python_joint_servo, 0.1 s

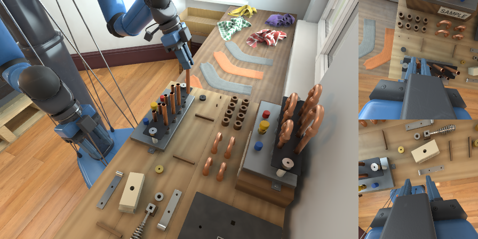R joints 16 -17 131 6 -93 -15, 387 -281 148, 38 0 -93, 0 -100 0, 40. L joints -22 6 122 -10 -104 18, 498 85 223, 43 0 -90, 0 -100 0, 14. Torso joints 793. Base. Camera 736 -473 628, -30 59 -75, 91 42 -3
right.servo_j([0.285, -0.303, 2.293, 0.107, -1.617, -0.262])
right.gripper.move(0.040)
left.servo_j([-0.384, 0.107, 2.123, -0.166, -1.817, 0.314])
left.gripper.move(0.014)
torso.move(0.793)
base.move(0.000, 0.000, 0.000)

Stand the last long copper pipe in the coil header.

right.servo_j([0.284, -0.302, 2.292, 0.107, -1.617, -0.261])
left.servo_j([-0.421, 0.068, 2.136, -0.177, -1.799, 0.349])
left.gripper.move(0.000)
